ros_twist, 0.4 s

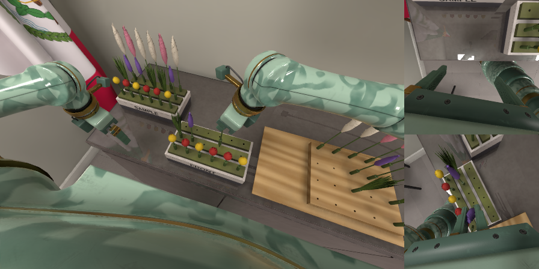R 380 45 253, 9 32 -94, 96 -28 0, 16. L 276 373 203, 6 -1 -100, -24 -97 0, 110. Base. Camera 114 21 639, 48 16 -86, 31 -95 0

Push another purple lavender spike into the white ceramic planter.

right_twist: {linear: {x: 0.000, y: 0.129, z: -0.032}, angular: {x: -0.01, y: -0.01, z: 0.17}}
right_gripper: {position: 0.010}
left_twist: {linear: {x: 0.000, y: 0.000, z: 0.000}, angular: {x: 0.00, y: 0.00, z: 0.00}}
left_gripper: {position: 0.110}
cmd_vel: {linear: {x: 0.000, y: 0.000}, angular: {z: 0.000}}
